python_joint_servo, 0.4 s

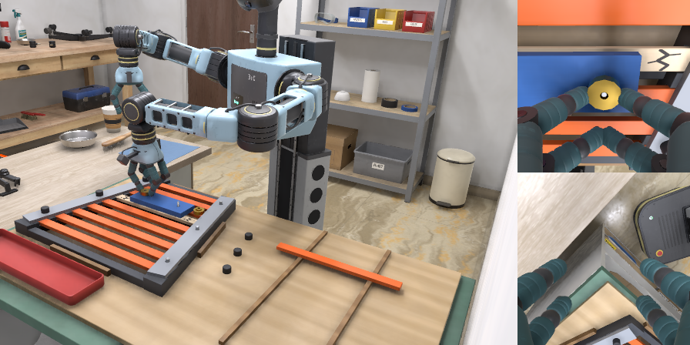R joints 112 64 -93 118 -74 100 75, 400 -242 198, 0 0 -100, -94 34 0, 60, tips 19 -38 131, 19 38 131, -19 37 131, -19 -38 131. L joints 84 31 -85 90 -90 93 -6, 480 95 72, -9 -4 -100, 41 -91 0, 19, tips 18 18 129, 19 -18 130, -19 -5 125, -19 4 125. Torso joints 658. Base. Camera 902 1178 587, -54 -75 -38, -82 57 4
right.servo_j([1.949, 1.119, -1.620, 2.063, -1.288, 1.744, 1.312])
right.gripper.move(0.060)
right.move_thumb(0.019, -0.038, 0.131)
right.move_index(0.019, 0.038, 0.131)
right.move_middle(-0.019, 0.037, 0.131)
right.move_ring(-0.019, -0.038, 0.131)
left.servo_j([1.466, 0.536, -1.477, 1.577, -1.565, 1.625, -0.106])
left.gripper.move(0.019)
left.move_thumb(0.018, 0.018, 0.129)
left.move_index(0.019, -0.018, 0.130)
left.move_middle(-0.019, -0.005, 0.125)
left.move_ring(-0.019, 0.004, 0.125)
torso.move(0.658)
base.move(0.000, 0.000, 0.000)

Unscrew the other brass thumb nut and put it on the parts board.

right.servo_j([1.950, 1.117, -1.620, 2.066, -1.287, 1.744, 1.316])
right.move_index(0.019, 0.038, 0.132)
right.move_middle(-0.019, 0.038, 0.131)
left.servo_j([1.450, 0.552, -1.452, 1.596, -1.620, 1.551, 0.988])
left.gripper.move(0.004)
left.move_thumb(0.019, -0.020, 0.104)
left.move_index(0.019, 0.032, 0.081)
left.move_middle(-0.019, 0.031, 0.089)
left.move_ring(-0.019, -0.032, 0.089)
